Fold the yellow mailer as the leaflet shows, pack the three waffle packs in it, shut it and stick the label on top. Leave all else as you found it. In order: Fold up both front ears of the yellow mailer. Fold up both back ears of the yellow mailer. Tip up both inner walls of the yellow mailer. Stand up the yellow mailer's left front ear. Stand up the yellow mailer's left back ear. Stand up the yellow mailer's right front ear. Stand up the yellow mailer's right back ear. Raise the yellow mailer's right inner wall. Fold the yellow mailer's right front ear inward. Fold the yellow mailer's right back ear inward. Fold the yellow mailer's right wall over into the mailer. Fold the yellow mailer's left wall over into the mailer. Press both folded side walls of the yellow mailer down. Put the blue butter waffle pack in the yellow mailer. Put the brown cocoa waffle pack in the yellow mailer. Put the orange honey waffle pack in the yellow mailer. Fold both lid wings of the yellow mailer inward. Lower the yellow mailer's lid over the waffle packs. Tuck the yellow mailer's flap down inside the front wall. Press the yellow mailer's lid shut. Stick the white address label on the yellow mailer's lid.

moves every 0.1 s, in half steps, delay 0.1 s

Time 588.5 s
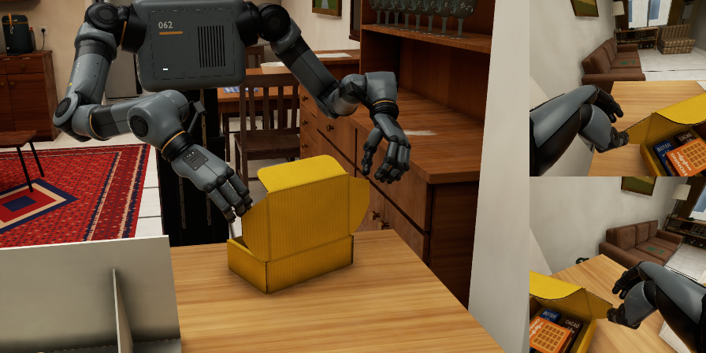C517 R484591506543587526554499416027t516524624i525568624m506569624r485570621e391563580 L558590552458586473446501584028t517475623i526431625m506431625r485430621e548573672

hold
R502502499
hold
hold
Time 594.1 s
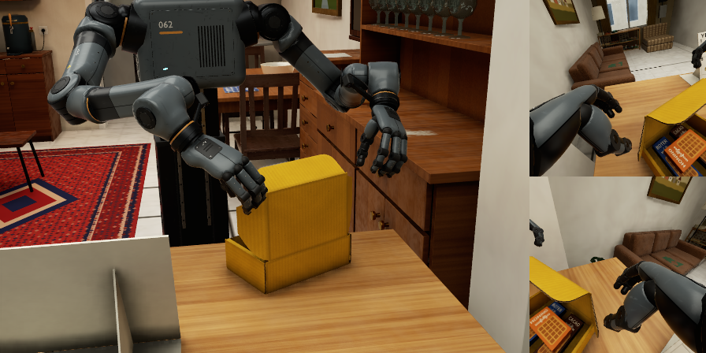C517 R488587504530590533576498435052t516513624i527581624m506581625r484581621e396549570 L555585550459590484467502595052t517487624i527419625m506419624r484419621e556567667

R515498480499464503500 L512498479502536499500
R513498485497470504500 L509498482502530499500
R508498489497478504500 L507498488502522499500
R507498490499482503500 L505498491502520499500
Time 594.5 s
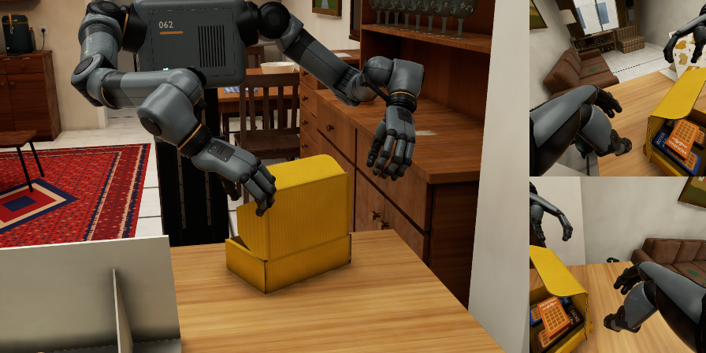C517 R491586500520590538590499456052t516513624i527581624m506581625r484581621e411538567 L558585546457590496492500600052t517487624i527419625m506419624r484419621e560562659

R504496494499484503500 L504498494501516497500
R502498499499490503500 L503498496501508497500
L502500499500502500500
Re498500501
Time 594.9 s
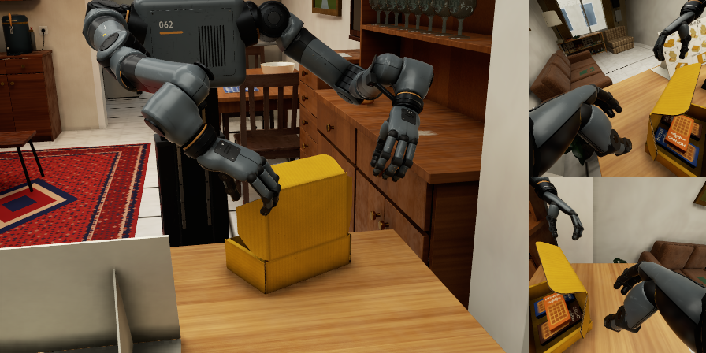C517 R491586500517591539592500461052t516513624i527581624m506581625r484581621e424528568 L559585545458591499498500600052t517487624i527419625m506419624r484419621e561560656

hold
hold
R506522508 L487520501
R512542521500498500500 L475542503500498500500
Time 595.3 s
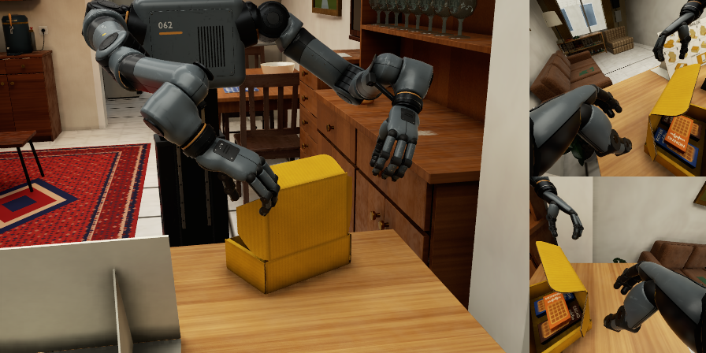C517 R492589501516591539592500461052t516513624i527581624m506581625r484581621e423529568 L556588546458591499497500600052t517487624i527419625m506419624r484419621e560561656

R514552529 L468554502
R511550528500498500500 L463550502500498500500
R508536532500498500500 L461534503
R510516535 L462516504
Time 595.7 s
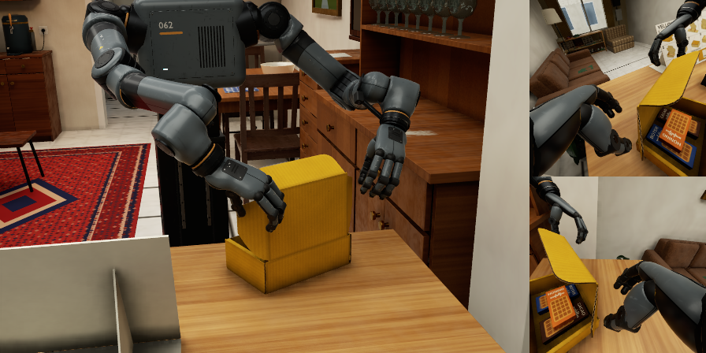C517 R494598507516591539593500463052t516513624i527581624m506581625r484581621e417540569 L550596546458591498496500600052t517487624i527419625m506419624r484419621e557566659

R506506537 L464506508
R506502537 L460502510
R510500535t501500499 L460500505t501500500
R516500534 L462500498
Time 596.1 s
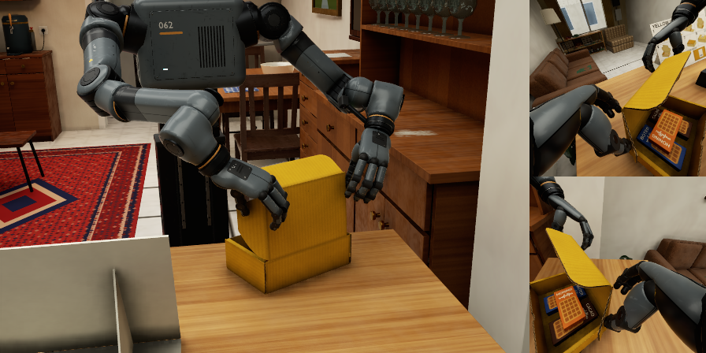C517 R496599515515591539593500463053t515511624i527581624m506581625r484581621e408548570 L541597547458591498496500600053t515488624i527419625m506419624r484419621e555568661

R522500532 L464500488t502500500
R522502527t503501500i500501500m500501500r500501500 L465500487t502500500i500499500m500499500r500499500
R507508530496500497500 L469506504496500497500t503499500
R489516534493500494500m500501500e451530514 L472516524491500495500
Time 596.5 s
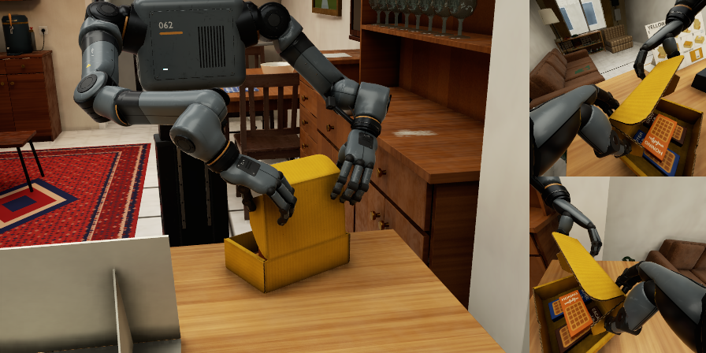C517 R499600521516591537593499463055t516510623i527582624m506581625r484582621e405552572 L535599546459591497496502600055t516490623i527419625m506418624r484418621e553570660

R477522535489500492500t503502500 L474524534489500494500
R477526535489500490500t503500500i500502500m500502500r500502500 L474526534488500493500t503500500i500498500m500498500r500498500
R479532532488500488500 L476530529487500491500i500498500
R484536527486500489500t502499501i500502501m500503500r500502500 L479536525486500489500t502502500i500497500m500497500r500497500
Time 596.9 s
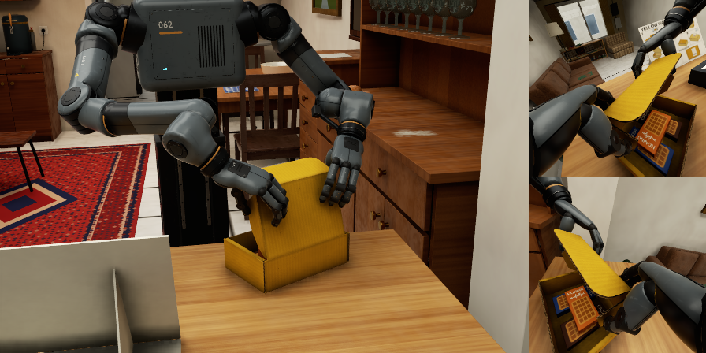C517 R494606528523593529593488464058t518509623i527584624m506583625r484584621e393560577 L530604553465593488496512599059t518491623i527415625m506416624r484416621e549573671

R486538526486500489500t501498501i500503501m500503500r500503500 L480542523484500490500t501502500i500497500r500497500
R487540524483500488500 L482542522483500488500t500502500i500498500m500497500
R490544520481500487500t501497500i500503500m500504500r500504500 L484544518481500487500t500503500i500497500m500497500r500497500
R492542517481500487500t500498500i500503499m500503500 L486544513480500485500
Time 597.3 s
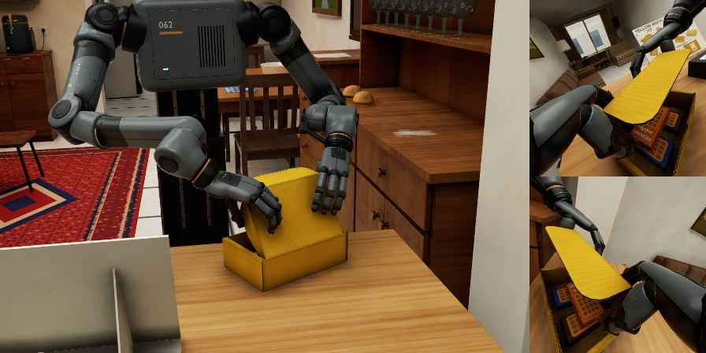C517 R492613532531593518591477466065t518506624i527588625m506586625r484587621e386567585 L527611556472593477498523597066t518494623i527411625m506413624r484413621e542576680

R496530511487500491500 L491532509489500490500t500502501
Li500501500
Ri500499500 L499506498500500500500i500503500
Ri500498500 Lt500495500i500502500m500501500r500504500
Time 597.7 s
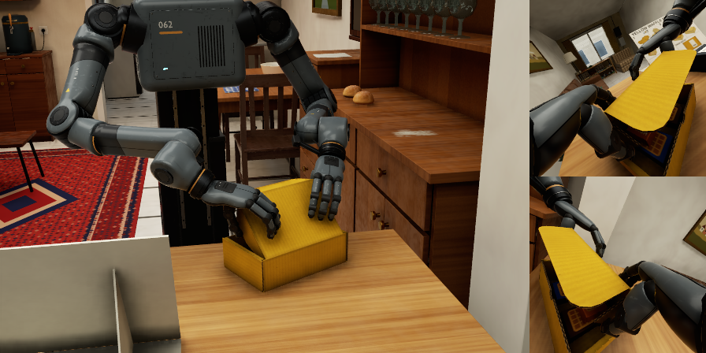C517 R492616533535593513590471468069t517503624i528591624m506588624r484588621e384570588 L526615557476593471498530595071t517498624i528409624m506412624r484412621e539578683

Rt500502500i500498501 Lt500490500i500504501m500502500
R496498497t500504500i500496501m500499500r500495500
R481484487t500508500i500494501m500498500r501494500 Lt501493500i500505501
R467462476 Lt501496500r500501500
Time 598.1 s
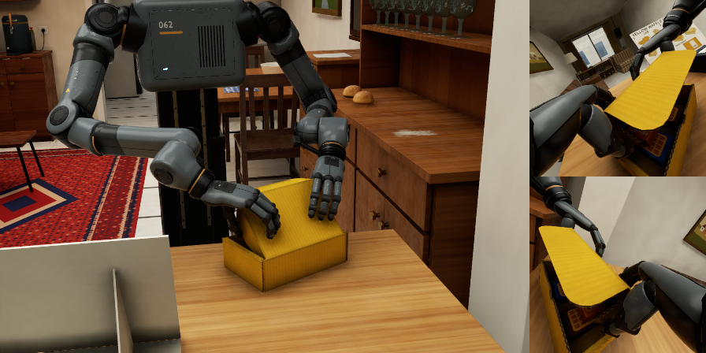C517 R489614532534593513590471467063t517507624i527587625m506587624r484584621e382569587 L526615557476593471498530595064t517492624i528409625m506414624r484416621e539578683

R473428480t500507500i500495500m500497500 Lt501498500
R487404491501502502500t500496500i500502500m500502500r500505500
R502406504503506507500m500502500 Lt501499500i500504500
R510424513504512514500t500495500 Lt501500500i500503500
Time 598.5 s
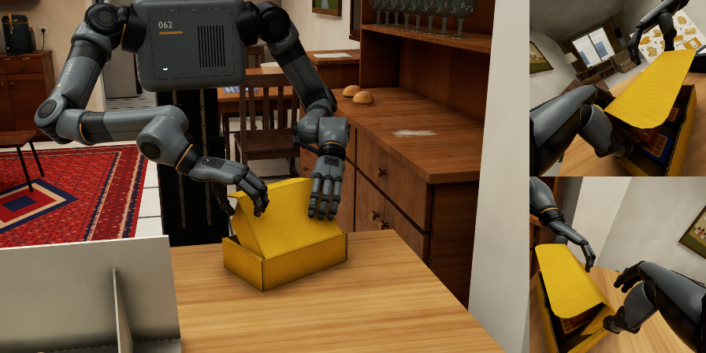C517 R487595531532594513590475464065t517506624i527587625m506588624r484587621e378564584 L526615557476593471498530595064t517492624i528409625m506414624r484416621e539578683

R519458522506518522500 Lt501501500i500502500m500499500
R526488528507524525500 L500506500
R530504530508526527500 Lt501501500
R528506531508526527500 Lt501501500i500502500
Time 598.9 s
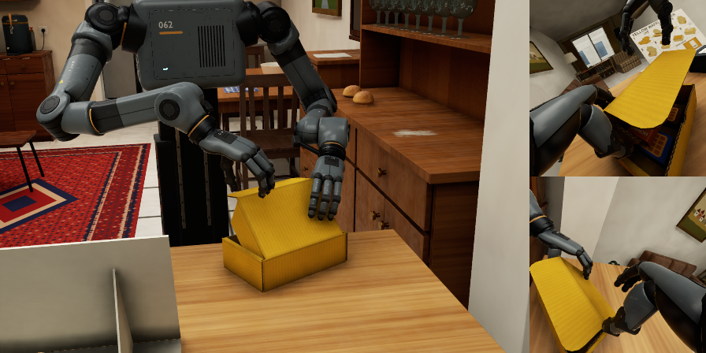C517 R491593536518597514586491450065t517506624i527587625m506588624r484588621e383563581 L526615557476593471498530595066t517493624i528409625m506413624r484416621e539578683

R528504531508526527500
R528504531506524528500 Lt501501500
R527504529507524530500
R527506529509526529500
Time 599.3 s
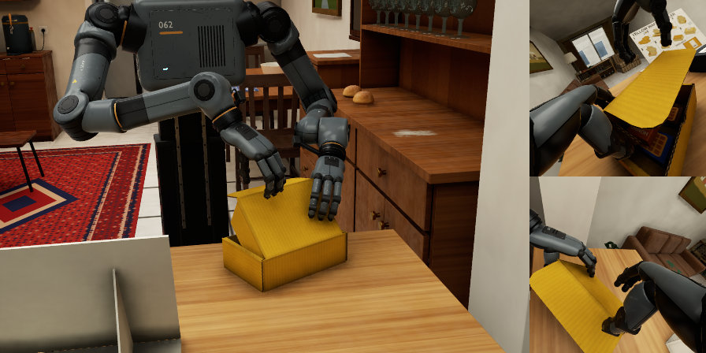C517 R496594543500598518575512435065t517506624i527587625m506588624r484588621e394562579 L526615557476593471499530595067t517495623i528408624m506413624r484416621e539578683

R527506529508526527500
R524508528506524528500
R520516524504518522500
R515526517502512514500 Li500502500
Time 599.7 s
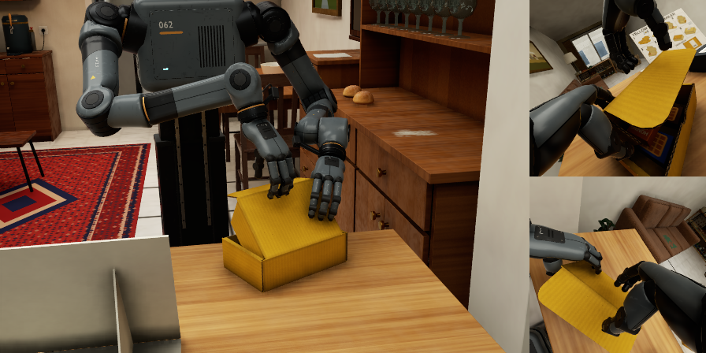C517 R501596549484596524558529424065t517506624i527587625m506588624r484588621e408559578 L526615557476593471498530596068t517495623i528408624m506413624r484416621e539578683

R508534507500506504500
R501534502497502499500
R498522501
hold
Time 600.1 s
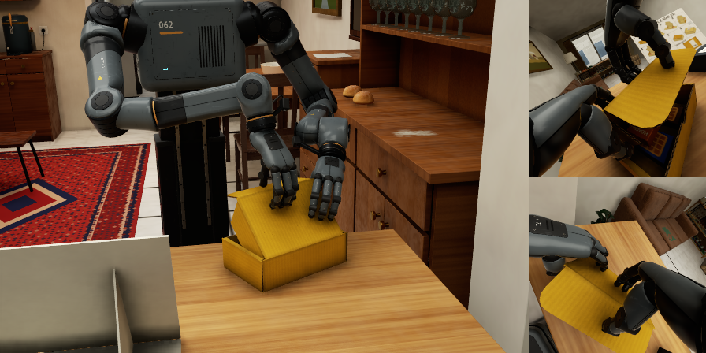C517 R502602550483596524555529422066t517505624i527587625m506588624r484588621e409561580 L526615557476593471499529596068t517495623i528408624m506413624r484416621e539578683

hold
hold
hold
R499502498
hold
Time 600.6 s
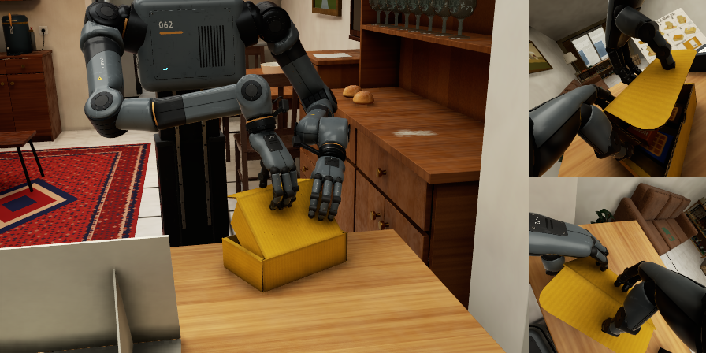C517 R502602550483596524555529422066t517505624i527587625m506588624r484588621e409561580 L526615557476593471499529596068t517495623i528408624m506413624r484416621e539578683

hold
hold
L521488508t501500500i500501500
L543472513502500499500t500499500i500500501
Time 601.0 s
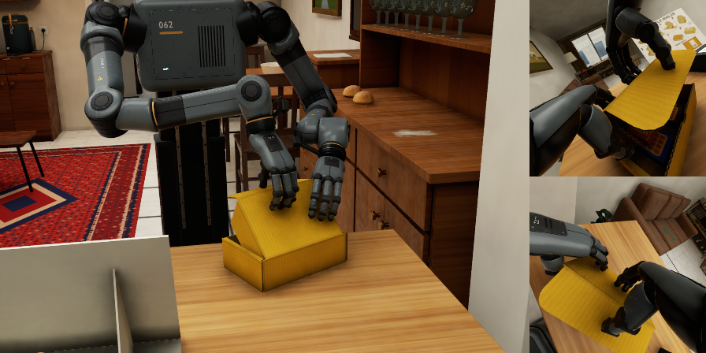C517 R502602550483596524555529422066t517505624i527587625m506588624r484588621e409561580 L529613558477593471499529596068t517496623i528409624m506413624r484417621e540577684

Rt499500500 L546450494503506496500t500501500i500498500m500499500r500499500
L533442471504512494500t500502500m500497500r500496500
L512458455505522491500i500501500r499493500
L494482450507528488500t500501500i500502500
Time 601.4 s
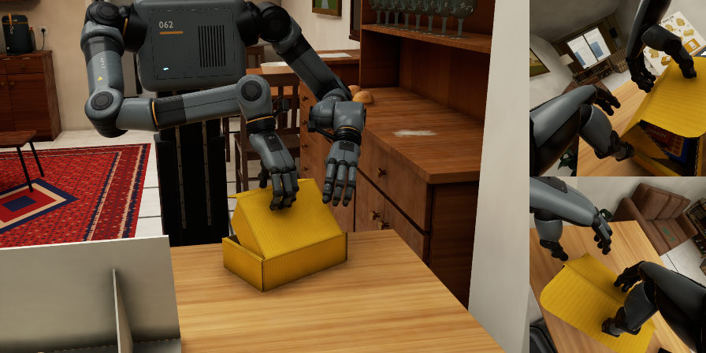C517 R502602550483596524555529422066t516505624i527587625m506588624r484588621e409561580 L534604552478595477512526596071t517497623i528408624m506411624r484411621e552569677

L486494451507530486500i500503500m500499500r500497500
Rt500501500 L484498452507532486500i500502500
R498500501 L483498455507532486500
L483496455507532486500
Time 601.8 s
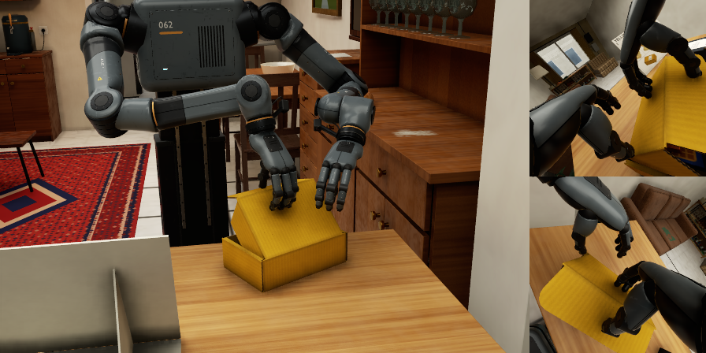C517 R502602550483596524555529422066t517505624i527587625m506588624r484588621e409561580 L531604543483598486534519592070t517497623i528410624m506410624r484410621e559564660

L484498452507532486500
L484498452507532486500
L482498453507532486500
L481498454507532486500
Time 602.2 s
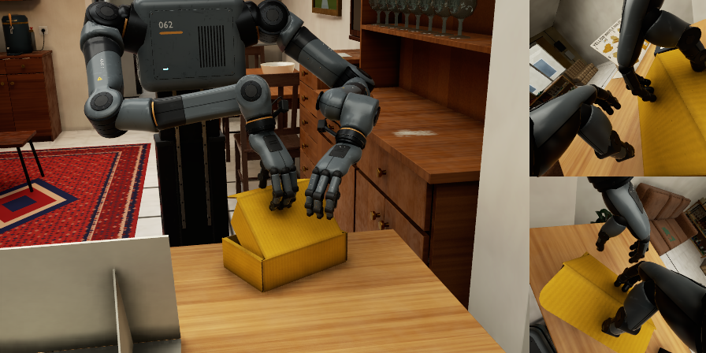C517 R502602550483596524555529422066t517505624i527587625m506588624r484588621e409561580 L528603533491599494557510582070t517497623i528410624m506410624r484410621e558559643

Rt500501500 L482506456507530486500
L481522458507530488500
L484554475505520491500
L489584494502510495500
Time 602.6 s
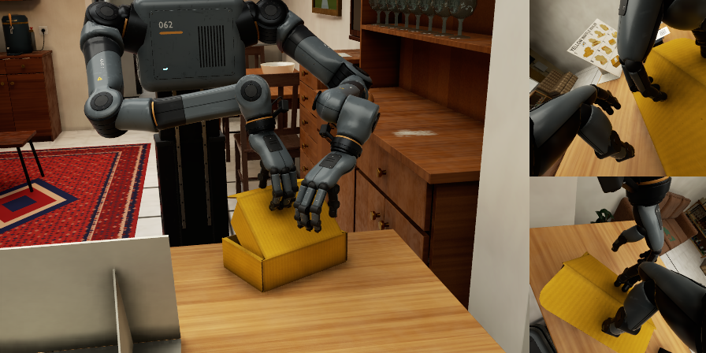C517 R502602550483596524555529422066t517505624i527587625m506588624r484588621e409561580 L524609525499600500573501569070t517497623i528410624m506410624r484410621e552556628

L491594509
L491584513
L490558516
L488532517
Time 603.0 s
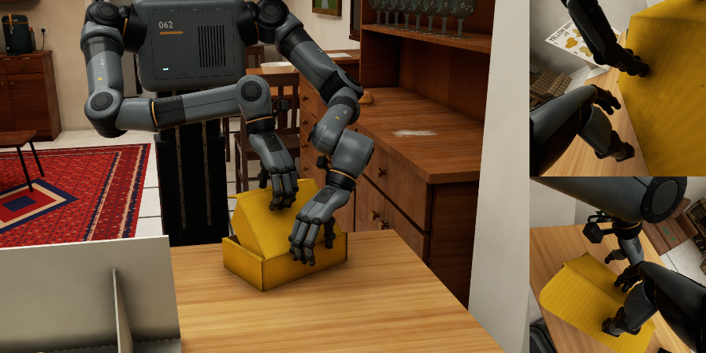C517 R502602550483596524555529422066t517505624i527587625m506588624r484588621e409561580 L522626527500600500574500568070t517497623i528410624m506410624r484410621e548562628

L490510511
hold
hold
hold
R504512494490500493500e487502500 Lt501499500
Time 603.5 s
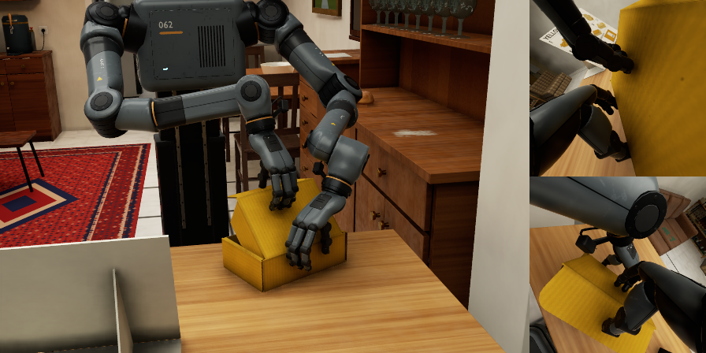C517 R502602550483596524555529422066t517505624i527587625m506588624r484588621e409561580 L521628529500600500574500568070t516497623i528410624m506410624r484410621e548563630

R507524488481500487500
R508530485484500490500t501503500
R510530484493500494500 Li500500501
R509520487 L500502500
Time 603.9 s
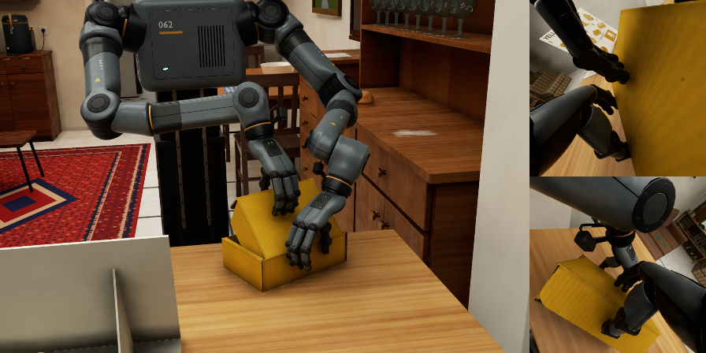C517 R503607547489598515557518420069t517502623i527587625m506588624r484588621e407563580 L521628529500600500574500568070t516496623i528410624m506410624r484410621e548563630

R504510494t500506500
Rt501507501 Li500501500
Rt501508501 Lt502500501
R499506498496500497500t501508501 Li500501500
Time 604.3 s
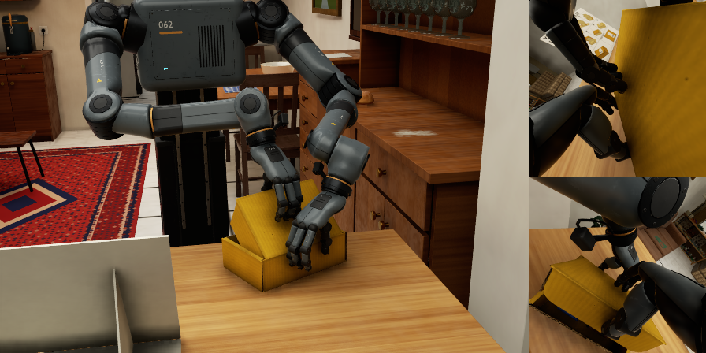C517 R504608546490598515557518420069t517502623i527587625m506588624r484588621e407563581 L521628529500600500574500568070t516496623i528410625m506410624r484410621e548563629

R497514504488500493500t501509501 Li500501500
R492524511481500487500 Lt501500500i500499500
R489528514476500482500t501509500 Lt501495500i500502500m500501500
R487528515474500481500t501508500 Lt501490500i500504500m500503500
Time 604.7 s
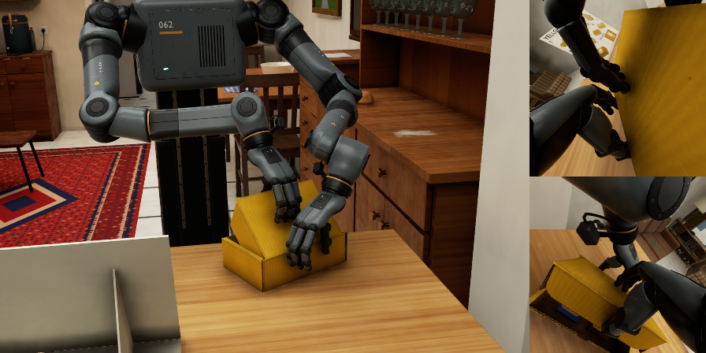C517 R503611547496600505558507419067t517505624i527588625m506588624r484588621e401567584 L521628529500600500574500568070t516497624i528410625m506410624r484410621e548563629

R489530514474500481500 Lt501487500i500507500m500504500
R489530514476500482500t500506500i500500499 Lt501491500m500502500
R489530514476500482500t500505500 Lt501498500i500502500
R488528517480500485500t500502500i500502499m500502500r500503500 Lt500504500i500499500m500498500
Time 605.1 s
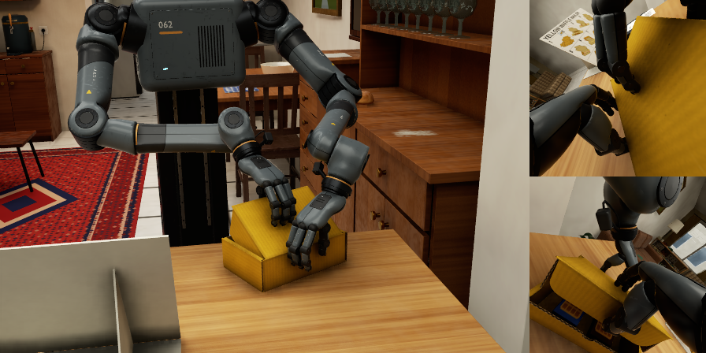C517 R501616550510599487557484420065t517508623i527589625m506589624r484588621e392573590 L521628529500600500574500568055t517486624i527415625m506413624r484410621e548563629

R486518518494500496500t500497501i500504500m500504500r500505500 Lt500506500i500498500
R488510517511500508500t500496501i500504501m500503500 Lt500506500i500497500
R491510513520500515500t500496501e508488483 Lt500505500m500499500
R493516510523500516500t500497500 Lm500499500
